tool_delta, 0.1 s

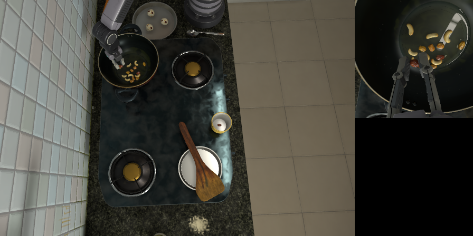R -225 882 465, 0 100 0, 77 0 64, 13. Camera 1083, 0 96 27, 100 0 0

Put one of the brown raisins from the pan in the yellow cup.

R479508462500500491493
